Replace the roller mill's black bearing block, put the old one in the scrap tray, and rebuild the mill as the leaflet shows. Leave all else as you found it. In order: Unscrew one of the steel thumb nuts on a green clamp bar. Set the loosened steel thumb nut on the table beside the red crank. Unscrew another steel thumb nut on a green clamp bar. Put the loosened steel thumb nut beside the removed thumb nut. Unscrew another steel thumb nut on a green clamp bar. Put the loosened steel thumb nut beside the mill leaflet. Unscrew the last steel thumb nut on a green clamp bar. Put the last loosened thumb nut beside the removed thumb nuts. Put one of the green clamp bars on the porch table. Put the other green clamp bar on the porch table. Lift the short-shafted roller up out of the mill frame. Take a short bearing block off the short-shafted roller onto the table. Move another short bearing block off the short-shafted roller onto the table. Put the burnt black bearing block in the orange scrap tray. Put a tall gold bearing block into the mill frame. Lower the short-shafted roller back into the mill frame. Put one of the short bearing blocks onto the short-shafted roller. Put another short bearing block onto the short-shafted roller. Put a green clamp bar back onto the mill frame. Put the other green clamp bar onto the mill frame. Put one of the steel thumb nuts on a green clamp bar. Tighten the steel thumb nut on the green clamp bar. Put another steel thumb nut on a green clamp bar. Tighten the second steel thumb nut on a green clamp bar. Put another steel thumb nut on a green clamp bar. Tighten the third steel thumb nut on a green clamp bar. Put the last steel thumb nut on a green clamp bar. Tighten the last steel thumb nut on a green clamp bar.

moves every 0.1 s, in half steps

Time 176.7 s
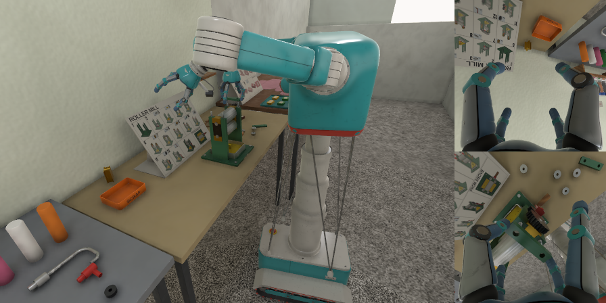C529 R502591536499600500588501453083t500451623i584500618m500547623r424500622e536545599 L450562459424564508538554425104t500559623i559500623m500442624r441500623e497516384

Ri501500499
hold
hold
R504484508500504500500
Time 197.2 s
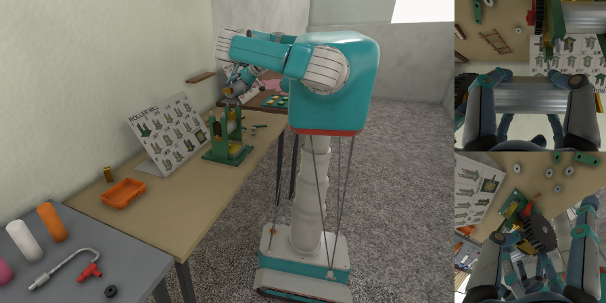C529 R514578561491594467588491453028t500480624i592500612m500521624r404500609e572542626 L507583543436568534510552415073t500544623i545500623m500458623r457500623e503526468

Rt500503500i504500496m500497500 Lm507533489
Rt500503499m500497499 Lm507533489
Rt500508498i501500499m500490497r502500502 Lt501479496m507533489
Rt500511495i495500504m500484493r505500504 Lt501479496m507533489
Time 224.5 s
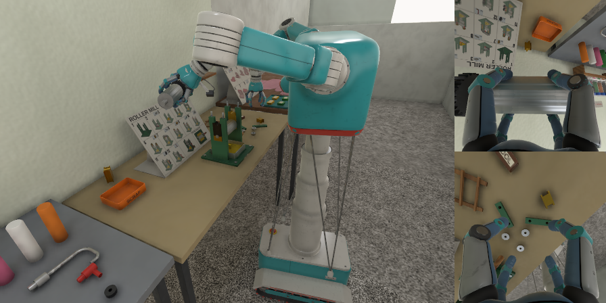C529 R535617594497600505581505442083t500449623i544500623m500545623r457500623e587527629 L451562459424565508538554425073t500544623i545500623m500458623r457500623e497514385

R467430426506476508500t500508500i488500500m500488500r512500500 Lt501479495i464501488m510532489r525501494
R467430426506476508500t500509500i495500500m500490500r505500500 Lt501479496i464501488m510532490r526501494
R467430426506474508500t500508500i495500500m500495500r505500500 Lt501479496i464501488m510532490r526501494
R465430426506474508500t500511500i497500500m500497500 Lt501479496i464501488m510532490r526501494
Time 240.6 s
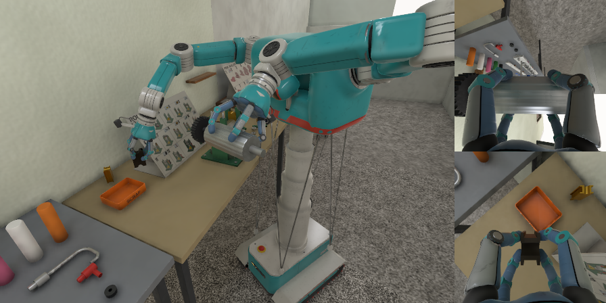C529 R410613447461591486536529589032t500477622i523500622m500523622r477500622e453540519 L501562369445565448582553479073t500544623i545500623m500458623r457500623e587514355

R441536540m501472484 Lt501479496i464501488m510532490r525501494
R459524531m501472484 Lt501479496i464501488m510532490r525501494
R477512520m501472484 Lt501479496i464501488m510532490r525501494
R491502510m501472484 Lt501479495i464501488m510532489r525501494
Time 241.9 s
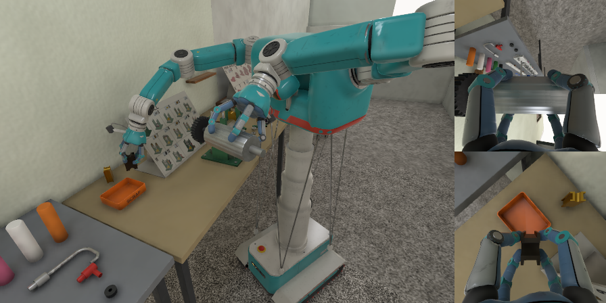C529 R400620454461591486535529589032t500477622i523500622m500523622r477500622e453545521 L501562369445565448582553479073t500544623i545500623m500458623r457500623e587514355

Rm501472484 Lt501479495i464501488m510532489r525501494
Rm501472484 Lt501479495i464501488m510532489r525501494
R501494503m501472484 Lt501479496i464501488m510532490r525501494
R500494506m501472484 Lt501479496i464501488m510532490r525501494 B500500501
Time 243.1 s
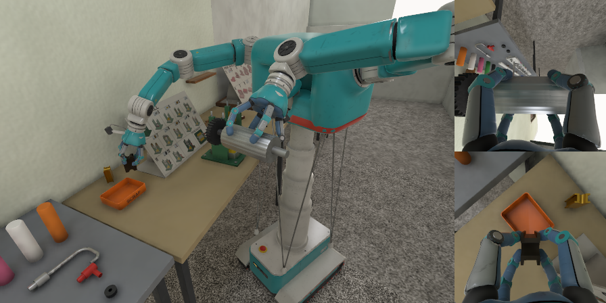C529 R400620451462591485534529590032t500477622i523500622m500523622r477500622e452545519 L511562366449565444584553485073t500544623i545500623m500458623r457500623e598513356

R489496526500506500500m502472484 L511492499t501479496i464501488m510532490r525501494 B495503518
R489494528500506500500m502472484 L513494500499498502500t501479496i464501488m510532490r525501494 B495503521
R486494529500506500500m502472484 L514492496t501479496i464501488m510532490r525501494 B494504522
R486496531500506500500m502472484 L513492498502498501500t501479495i464501488m510532489r525501494 B493505524
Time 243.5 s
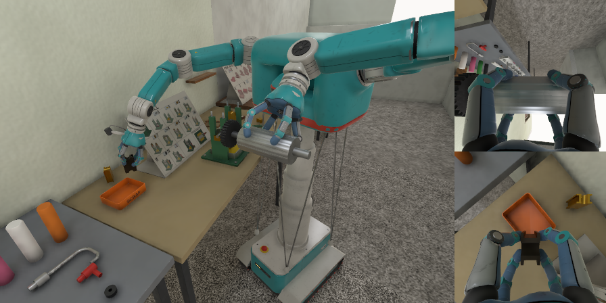C529 R400620450462591486534528590032t500477622i523500622m500523622r477500622e451545518 L521562363452565441584553490073t500544623i545500623m500458623r457500623e607514359

R485494535497506501500m502472484 L513490500t501479495i464501488m510532489r525501494 B493505526
R485494535497508501500m502472484 L513492500499498502500t501479495i464501488m510532489r525501494 B492506527
R483494539500508500500m502472484 L513494498499498502500t501479496i464501488m510532490r525501494 B491507528
R484496543500508500500m502472484 L513494500t501479496i464501488m510532490r525501494 B491508530
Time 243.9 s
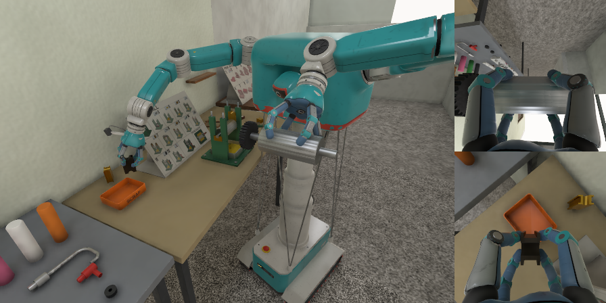C529 R400620449462591485533529590032t500477622i523500622m500523622r477500622e449544518 L532562361457565438585553496073t500544623i545500623m500458623r457500623e618514363

R485494541500508500500m502472484 L515490499499498502500t501479496i464501488m510532490r525501494 B491509532
R483496541500508500500m502472484 L513492500t501479495i464501488m510532489r525501494 B490510532
R480496544500510500500m502472484e494488525 L511492499t501479495i464501488m510532489r525501494 B489511533
R481494544500510500500m502472484 L512492502t501479496i464501488m510532490r525501494 B489512535
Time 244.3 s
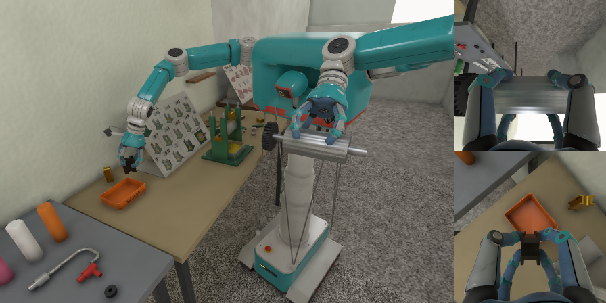C529 R400620449462591485533529590032t500477622i523500622m500523622r477500622e448543518 L544562360461565434585553502073t500544623i545500623m500458623r457500623e630514369

R482492543500508500500m502472484 L513492500501498503500t501479496i464501488m510532490r525501494 B489513536
R482496543500508500500m502472484 L513494500t501479496i464501488m510532490r525501494 B489514537
R481496544500508500500m502472484 L510492501t501479495i464501488m510532489r525501494 B489515537
R481496546500510500500m502472484 L508492502500500500500t501479495i464501488m510532489r525501494 B489516536
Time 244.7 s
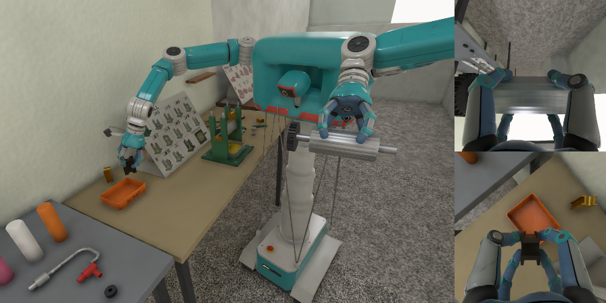C529 R400620447462591485532529590032t500477622i523500622m500523622r477500622e446542517 L556562360466565432584553509073t500544623i545500623m500458623r457500623e643514376

R480496550500510500500m502472484 L508492502t501479495i464501488m510532489r525501494 B489517537
R483496547500508500500m502472484 L508492502t501479496i464501488m510532490r525501494 B490518537
R483496545500508500500m502472484 L506492500t501479496i464501488m510532490r525501494 B490519536
R483496547500510500500i473500486m502472484 Lt501479496i464501488m510532490r525501494 B490520533
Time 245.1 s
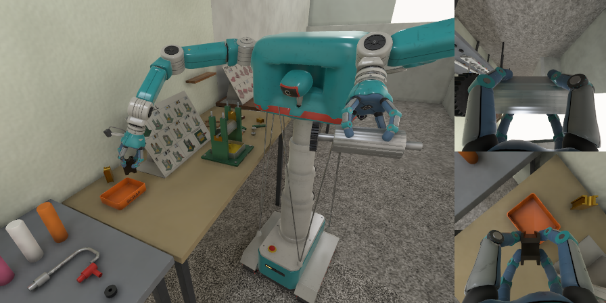C529 R400620448462591485533528590032t500477622i523500622m500523622r477500622e444541517 L568562360471565430584553515073t500544623i545500623m500458623r457500623e653514384

R481496553500510500500m502472484 L499492504t501479495i464501488m510532489r525501494 B490521533
R483494545498508499500m502472484 L503490505t501479495i464501488m510532489r525501494 B491522533
R484494543500508500500m502472484 L503492503t501479495i464501488m510532489r525501494 B491523532
R488494536500508500500m502472484 Lt501479496i464501488m510532490r525501494 B491524530
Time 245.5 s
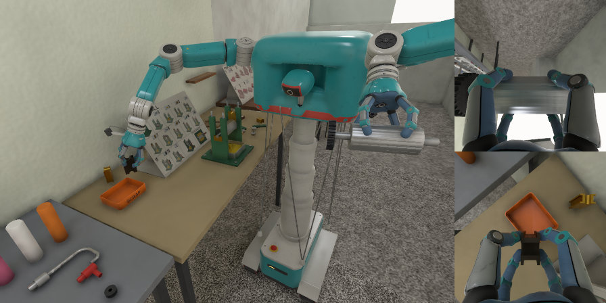C529 R400620449462591485534528590032t500477622i523500622m500523622r477500622e442539518 L577562362475565428583553520073t500544623i545500623m500458623r457500623e660514390

R486496542500508500500m502472484 L499494504499502502500t501479496i464501488m510532490r525501494 B492525530
R488496536499506502500i473500485m502472484 Lt501479496i464501488m510532490r525501494 B493525530
R490496530499506502500m502472484 L501492503t501479495i464501488m510532489r525501494 B494526524
R488496536500506500500m502472484 L493494502501502503500t501479495i464501488m510532489r525501494 B495527522
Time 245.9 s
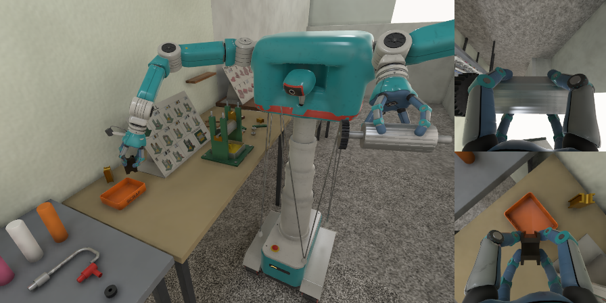C529 R401620449461591485533529590032t500477622i523500622m500523622r477500622e441538519 L583562363478565427582553523073t500544623i545500623m500458623r457500623e666514396

R490494537500506500500m502472484 L491492503499504502500t501479495i464501488m510532489r525501494 B495528519
R491494535500506500500m502472484 L490492505t501479496i464501488m510532490r525501494 B496528515
R491496533500506500500m502472484 L492492506500502500500t501479496i464501488m510532490r525501494 B497529514
R497496522m502472484 L493492502t501479496i464501488m510532490r525501494 B497529510
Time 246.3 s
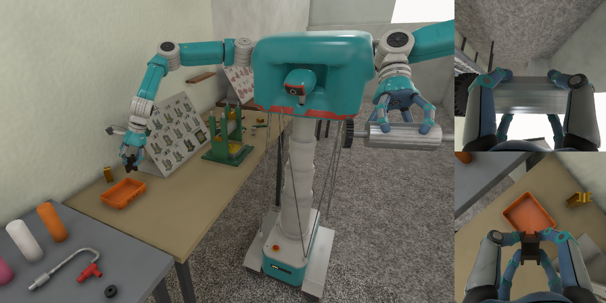C529 R400620451461591486534529589032t500477622i523500622m500523622r477500622e440537520 L586563364479565427582553524073t500544623i545500623m500458623r457500623e668514399

R494496525500504500500m502472484 L489492503499504502500t501479495i464501488m510532489r525501494
Rm502472484 L489490507t501479495i464501488m510532489r525501494
R502496507m502472484 L494492504499502502500t501479495i464501488m510532489r525501494 B501530504
R503496511m502472484 L495494503501502503500t501479496i464501488m510532490r525501494
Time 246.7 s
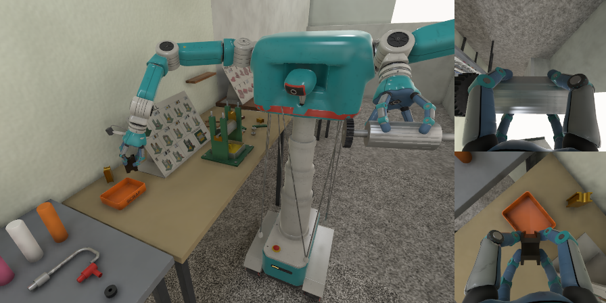C529 R400620451462591485534529590032t500477622i523500622m500523622r477500622e439537519 L586562365479565427582553523073t500544623i545500623m500458623r457500623e669514401

R502494520500502500500m502472484 L493494502501502503500t501479496i464501488m510532490r525501494 B503531495
R495494534500504500500m502472484 L485492508499504502500t501479496i464501488m510532490r525501494 B504531494
R502494526498502499500m502472484 L488490505t501479495i464501488m510532489r525501494 B505531490
R500496532500504500500m502472484 L487492502500504500500t501479495i464501488m510532489r525501494 B506531489
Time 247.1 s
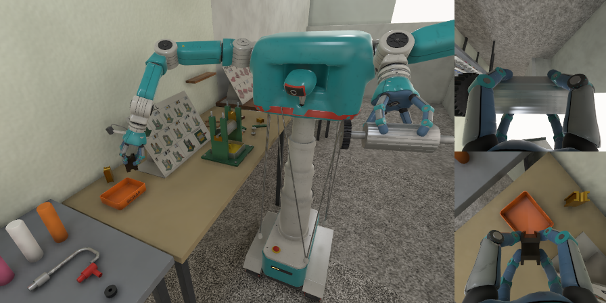C529 R400620452462591486535529589032t500477622i523500622m500523622r477500622e438535521 L584562363478565427582553523073t500544623i545500623m500458623r457500623e667514399

R504496527m502472484 L492492504t501479495i464501488m510532489r525501494 B507531489
R505496525m502472484 L496492505t501479496i464501488m510532490r525501494 B508531487
R509496524m502472484 L498492506t501479496i464501488m510532490r525501494 B509531486
R508496528500502500500m502472484 L496492505t501479496i464501488m510532490r525501494 B510531483
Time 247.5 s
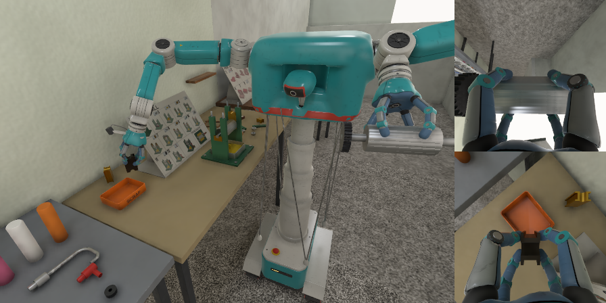C529 R400620452462591486534528590032t500477622i523500622m500523622r477500622e435534520 L583562360479565427582553523073t500544623i545500623m500458623r457500623e666514397

R508496534m502472484 L492492504499502502500t501479495i464501488m510532489r525501494 B511531481
R508496534500502500500m502472484 L491492503t501479495i464501488m510532489r525501494 B512531479
R508494534m502472484 L492492504499502502500t501479495i464501488m510532489r525501494 B513531478
R510494533m502472484 L496494505t501479496i464501488m510532490r525501494 B514531478
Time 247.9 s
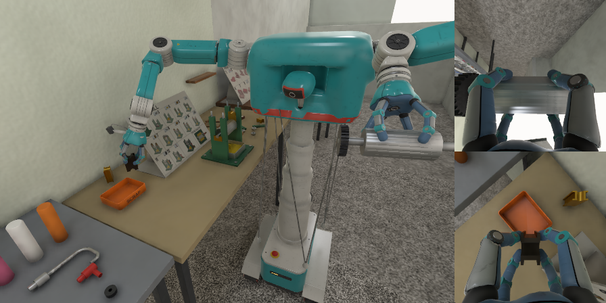C529 R400620453462591486535528589032t500477622i523500622m500523622r477500622e433533520 L580562355478565427582553522073t500544623i545500623m500458623r457500623e663514393

R512496533m502472484e501486521 L498492506499502502500t501479496i464501488m510532490r525501494 B515531477
R513498532498502499500m502472484 L498492506t501479496i464501488m510533490r525501494 B515531477
R513496532m502472484 Lt501479495i464501488m510533489r525501494 B516530477
R513496532m502472484 L500492506t501479495i464501488m510532489r525501494 B516530477
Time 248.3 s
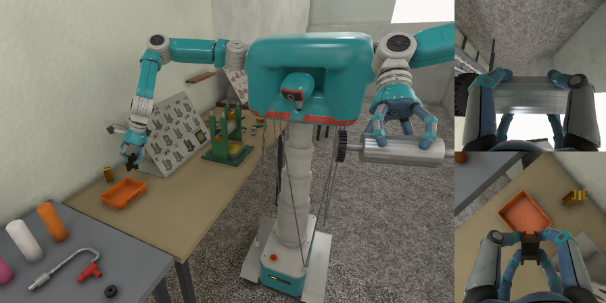C529 R400620454462591486536529589032t500477622i523500622m500523622r477500622e431530520 L577562350477565427582553522073t500544623i545500623m500458623r457500623e660515387

R513496532m502472484 Lt501479495i464501488m510533489r525501494 B517530477
R514496530m502472484 Lt501479496i464501488m510533490r525501494 B517530477
R515496532m502472484 L501492504t501479496i464501488m510533490r525501494 B518529477
R517496533m502472484 Lt501479495i464501488m510533489r525501494 B518529477
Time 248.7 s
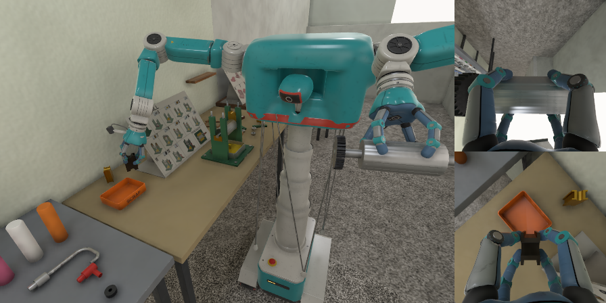C529 R400620454462591486536529589032t500477622i523500622m500523622r477500622e429529519 L573562344477565427582553522073t500544623i545500623m500458623r457500623e657515381

R514496534m502472484 Lt501479495i464501488m510533489r525501494 B518529477
R514494534m502472484 L500492506t501479495i464501488m510533489r525501494 B519528477
R514496534m502472484 Lt501479495i464501488m510533489r525501494 B519528477
R516496535m502472484 Lt501479495i464501488m510533489r525501494 B519528477
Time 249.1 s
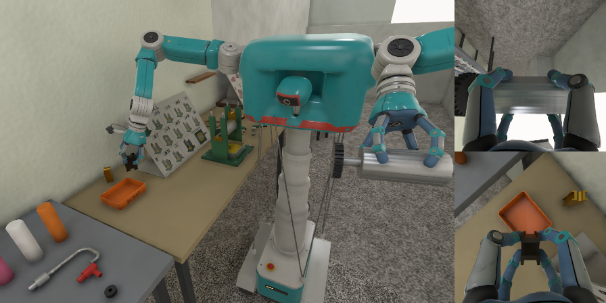C529 R400620453462591486536529589032t500477622i523500622m500523622r477500622e427527518 L570562338477565427582553522073t500544623i545500623m500458623r457500623e654515374

R516496535m502472484 Lt501479495i464501488m510533489r525501494 B519528477
R516496535m502472484 L502492507t501479495i464501488m510533489r525501494 B519527477
R514496534m502472484 L500492506t501479495i464501488m510533489r525501494 B518527477
R514496534m502472484 Lt501479495i464501488m510533489r525501494 B518527477
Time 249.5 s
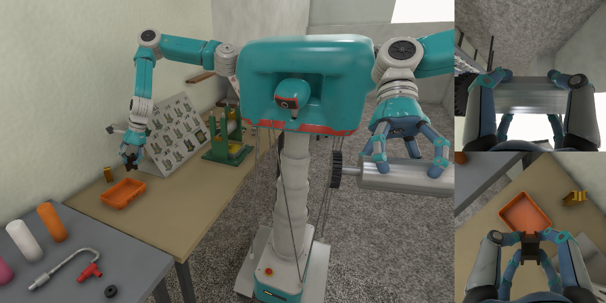C529 R400620453462591486536529589032t500477622i523500622m500523622r477500622e425525517 L566562330477565427582553522073t500544623i545500623m500458623r457500623e650515367

R514496534499500502500m502472484 Lt501479495i464501488m510533489r525501494 B518526477
R517496533m502472484 L500492506t501479495i464501488m510533489r525501494 B518526477
R515496532m502472484 Lt501479495i464501488m510533489r525501494 B518526478
R514498530m502472484 Lt501479495i464501488m510533489r525501494 B517526478
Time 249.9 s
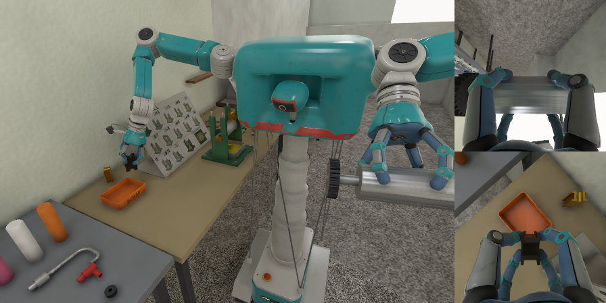C529 R399620453461591486535529589032t500477622i523500622m500523622r477500622e424523515 L563562324478565427582553522073t500544623i545500623m500458623r457500623e647515361

R514496530m502472484 Lt501479496i464501488m510533489r525501494 B517525477
R515496532m502472484 L502492507t501479496i464501488m510533489r525501494 B516525477
R513496532m502472484 L500492506t501479495i464501488m510533489r525501494 B516525477
R514496530m502472484 Lt501479495i464501488m510533489r525501494 B516525477
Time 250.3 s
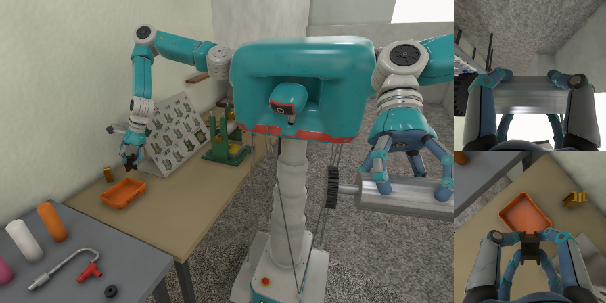C529 R400620453461591486535529589032t500477622i523500622m500523622r477500622e423521513 L561562319478565427582553522073t500544623i545500623m500458623r457500623e644515355

R512496527m502472484 Lt501479495i464501488m510533489r525501494 B515524477
R511498525m502472484 L501492504t501479495i464501488m510533489r525501494 B513524477
R511496525m502472484 Lt501479496i464501488m510533489r525501494 B513524477
R512496523m502472484 L500492506t501479496i464501488m510533489r525501494 B513524477
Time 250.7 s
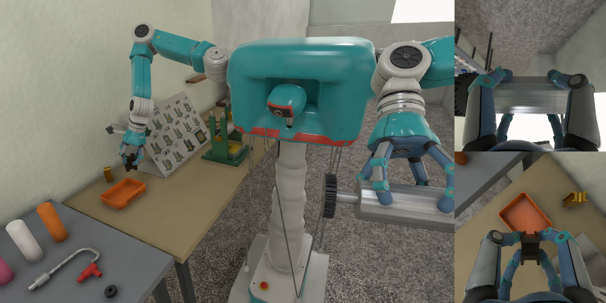C529 R400620453461591486535529589032t500477622i523500622m500523622r477500622e423520511 L558562314478565427582553522073t500544623i545500623m500458623r457500623e641515350

R508496521m502472484 Lt501479495i464501488m510533489r525501494 B511524477
R508498520m502472484 Lt501479495i464501488m510533489r525501494 B510523477
R508496520m502472484 Lt501479495i464501488m510533489r525501494 B510523479
R508496513m502472484 L506490508t501479495i464501488m510533489r525501494 B509523480
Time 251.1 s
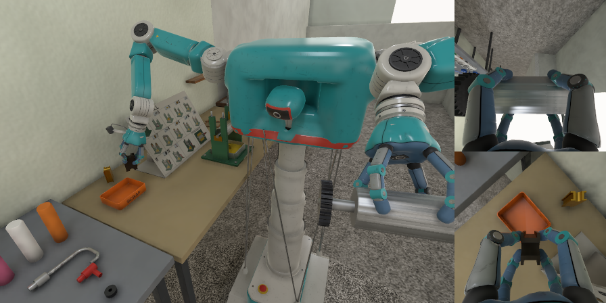C529 R399620454461591486536529589032t500477622i523500622m500523622r477500622e423518510 L555562310477565427582553521073t500544623i545500623m500458623r457500623e639515345

R506496508m502472484 Lt501479496i464501488m510533489r525501494 B508523480
R505496510m502472484 L504492506t501479496i464501488m510533489r525501494 B507523482
R505496510500498500500m502472484 L508490509499498502500t501479496i464501488m510533489r525501494 B506522484
R505496504m502472484 L510490507t501479495i464501488m510533489r525501494 B505522486
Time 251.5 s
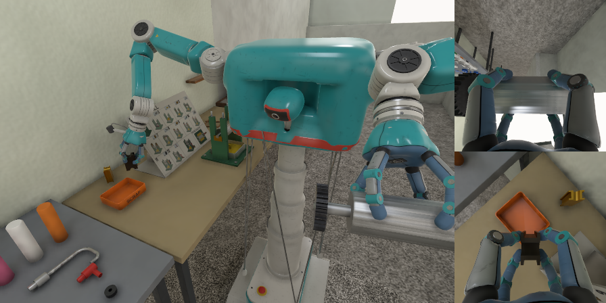C529 R399620455461591487537529589032t500477622i523500622m500523622r477500622e424518511 L553562308476565428582553521073t500544623i545500623m500458623r457500623e637514342

R505498497500498500500m502472484 L509492505501498503500t501479495i464501488m510533489r525501494 B504522489
R502498494m502472484 L510494503501498503500t501479495i464501488m510533489r525501494
R502496494498498499500m502472484 L511494506499498502500t501479495i464501488m510533489r525501494
R500494494m502472484 L512492508t501479496i464501488m510533489r525501494
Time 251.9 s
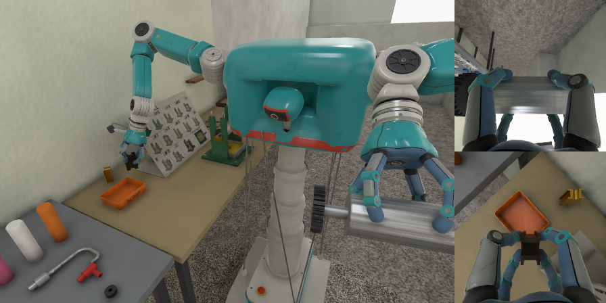C529 R400620455461591486537529588032t500477622i523500622m500523622r477500622e424518512 L552562307476565428582553520073t500544623i545500623m500458623r457500623e636514340

R501496490500496500500t500517492m502472484 L515492507500496500500t501479496i464501488m510533489r525501494
R499496489m502472484 L514494502t501479496i464501488m510533489r525501494
R500496494m502472484 L508494502499498502500t501479495i464501488m510533489r525501494
R501496498m502472484 Lt501479495i464501488m510533489r525501494
